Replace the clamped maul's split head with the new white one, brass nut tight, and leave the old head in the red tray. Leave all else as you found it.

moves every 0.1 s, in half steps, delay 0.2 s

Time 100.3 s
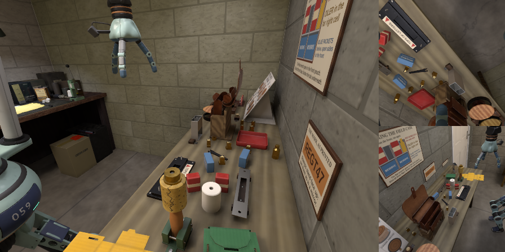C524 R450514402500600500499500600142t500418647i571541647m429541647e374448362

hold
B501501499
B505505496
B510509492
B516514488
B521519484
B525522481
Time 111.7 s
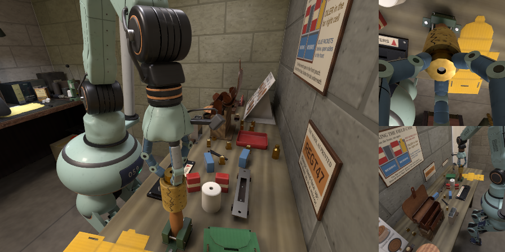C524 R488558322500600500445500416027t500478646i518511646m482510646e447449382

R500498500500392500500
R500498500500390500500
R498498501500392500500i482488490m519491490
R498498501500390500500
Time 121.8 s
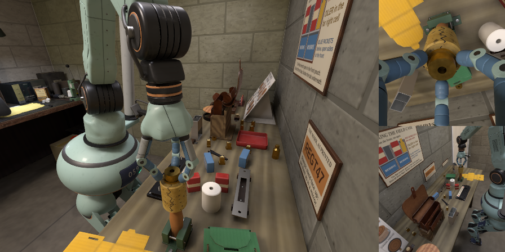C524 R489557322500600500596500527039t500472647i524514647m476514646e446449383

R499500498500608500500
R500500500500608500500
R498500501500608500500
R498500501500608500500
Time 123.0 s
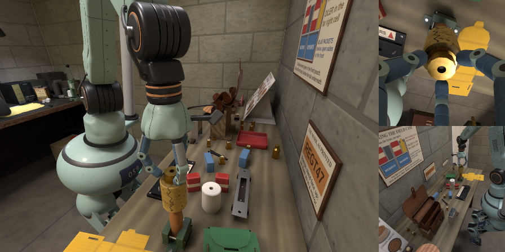C524 R488557322500600500440500420039t500472647i524514647m476514646e446449383

R500500500500608500500t500505500i496497500m504498500
R500500500500610500500
R500500500500600500500t500505500i495497500m504498500
R500500500500560500500t500501500i495497500m504498500
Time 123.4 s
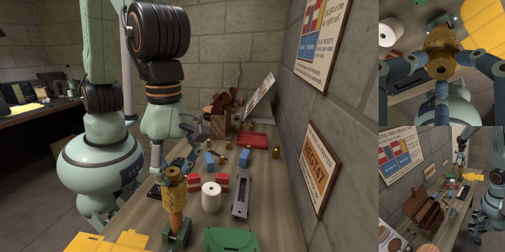C524 R488557322500600500400500492038t500473647i523514647m476513647e446449383

R500500500500514500500t500502500i499500500m500499500
R500500500500490500500t500507497i492496496m507495497
R500500500500474500500t500513494i485492492m514491492
R500500500500440500500t500517492i480489489m519488489
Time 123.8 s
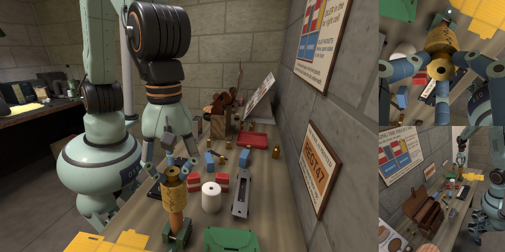C524 R488557322500600500407500537031t500476647i520511647m480512647e446449383

R501500502500408500500i482489490m519489490
R501498502500394500500
R498498501500392500500i483488490m519491490
R498498501500392500500
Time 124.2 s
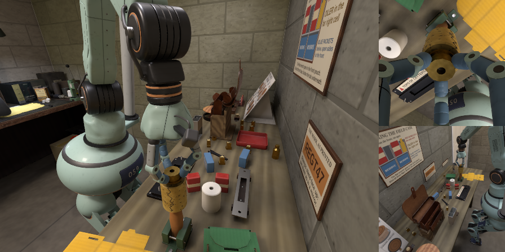C524 R489557322500600500400500494028t500478646i518512646m480510646e446449383

R498498501500394500500
R498498501500392500500
R498498501500390500500
R498498501500390500500
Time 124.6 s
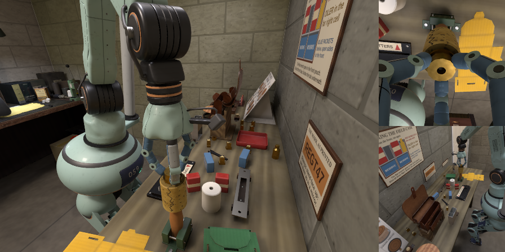C524 R489557322500600500436500423028t500478646i518511646m481511646e446449383

R498498501500392500500
R498498501500392500500
R498498501500390500500
R497498499498390501500
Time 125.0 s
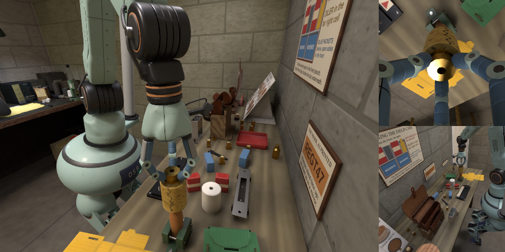C524 R489557322501600500513500401028t500478646i518511646m481511646e446449383

R497498499498392501500i483487490
R497498499500392500500
R497498499500392500500
R499498498498392501500
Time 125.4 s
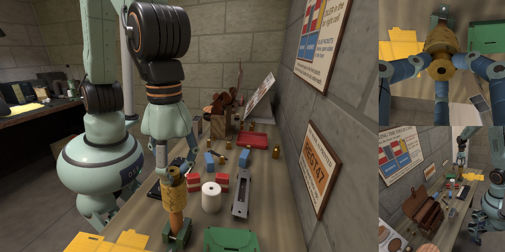C524 R489557322500600500582500443028t500478646i518511646m481511646e446449383

R499498498498392501500
R499498498500394500500
R499498498500392500500
R499498498498390501500
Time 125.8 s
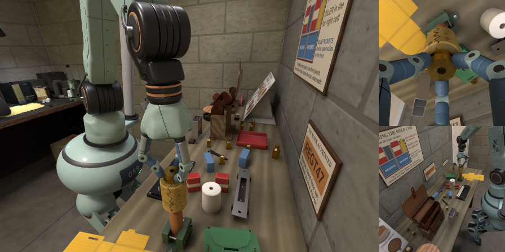C524 R489557322500600500598500521028t500478646i518511646m481511646e446449383

R499498498498392501500
R500498500500394500500
R500498500500392500500
R500498500500390500500
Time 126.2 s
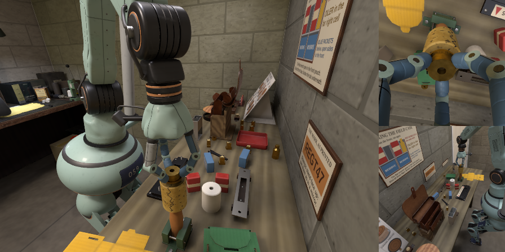C524 R488557322500600500551500586028t500478646i518511646m481511646e446449383

R500498500500398500500
R500498500500438500500
hold
hold
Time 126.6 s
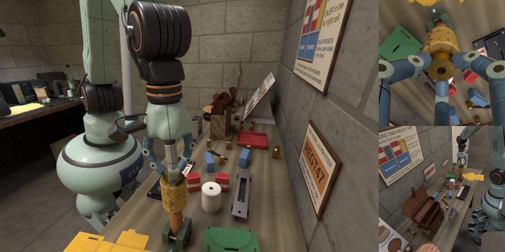C524 R488557322500600500473500596027t500478646i518511646m481511646e446449383

R500498500499500498500
hold
hold
R500498500500502500500t500511496i487490493m514493494
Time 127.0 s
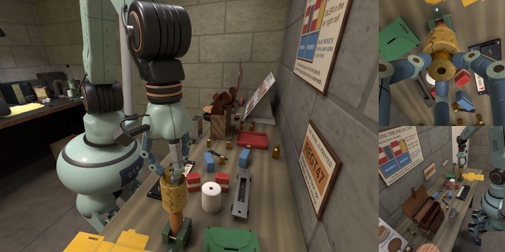C524 R488557322500600500464500593028t500478646i518511646m481511646e446449383

R500498500500506500500t500504499i495496498m505497498
R500498500500510500500t500499500i501501500m499500500
R500498500500518500500t500497500i503502500m497501500
R500498500500552500500t500497500i503502500m497501500
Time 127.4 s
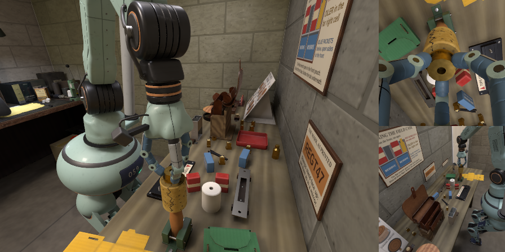C524 R488556322500600500466500594028t500477647i518511646m480511646e446449383

R500500500500588500500
R500502500500604500500i502501500
R500502500500608500500t500499500i502501500
R500500500502610499500t500499500m499501500
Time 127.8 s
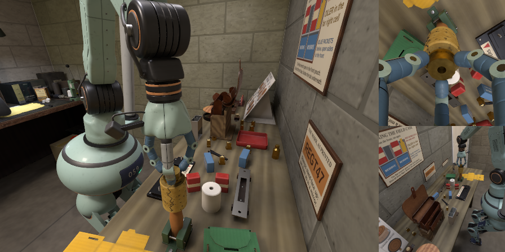C524 R488556322500600500505500600035t500474647i522513647m477513646e446448383

R500500500502608499500t500499500
R500500500500610500500t500499500
R500500500500608500500
R500500500500608500500
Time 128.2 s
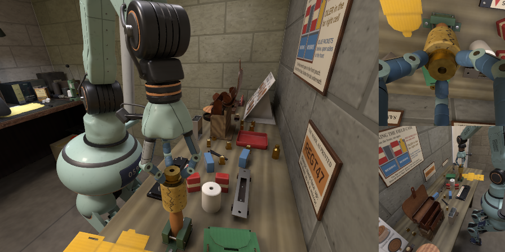C524 R488556322500600500577500564038t500473647i523514647m477513646e446449383

R500500500502610499500
R500500500502610499500
R500500500500610500500
R500500500500610500500
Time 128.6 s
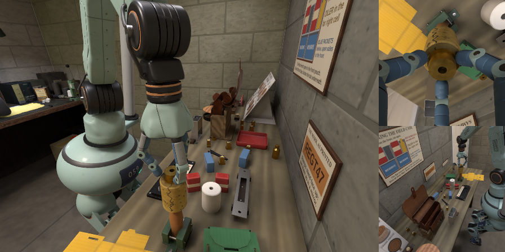C524 R488556322500600500599500486039t500473647i523514647m476514646e446449383

R500500500500608500500
R500500500500608500500
R500500500500610500500
R500500500500610500500
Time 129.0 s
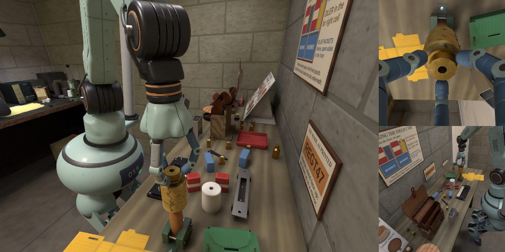C524 R488556322500600500557500418039t500473647i523514647m476514646e446449383

R500500500500608500500
R500500500499608498500
R500500500499610498500
R500500500502608499500
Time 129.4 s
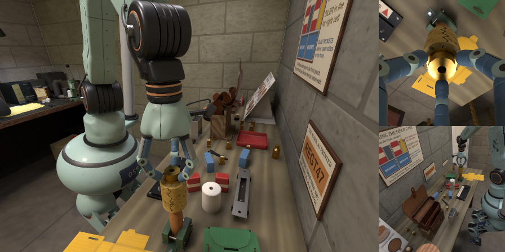C524 R488556322500600500477500403039t500473647i523514647m476514646e446449383

R500500500502610499500
R500500500500610500500
R500500500500610500500t500506500i496497500m504498500
R500500500500608500500
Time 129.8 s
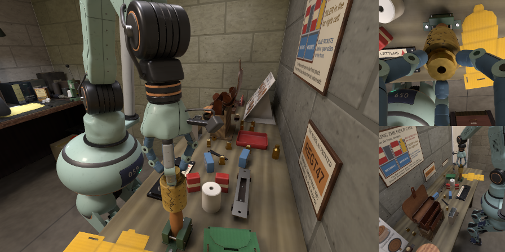C524 R488556322500600500413500451039t500473647i523514647m476514646e446449383

R500500500500600500500i496497500m504498500
R500500500500560500500t500501500i495498500m504498500
R498500501500516500500t500504499i496499499m503498499
R500500500500490500500t500510496i489495495m510494495
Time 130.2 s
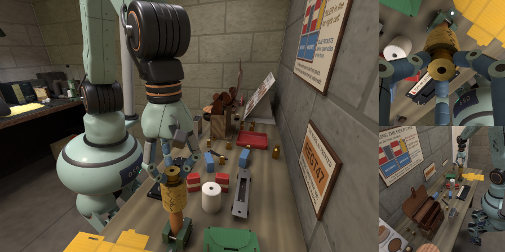C524 R489556322500600500404500529032t500477647i521511647m479513647e446449383

R500500500500474500500t500516493i483491490m516490491
R500500500500442500500t500517492i481489489m518489490
R498498501500408500500i482489490
R498498501498394501500t500515493
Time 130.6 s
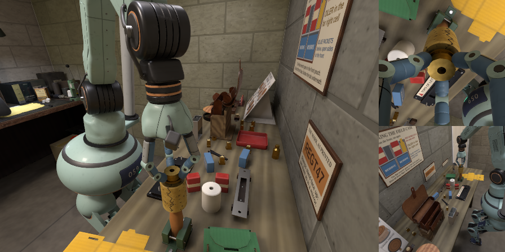C524 R489556322500600500404500528028t500478647i518511646m480511646e446449383

R498498501498392501500m518490491
R498498501500392500500
R498498501500392500500
R498498501500392500500
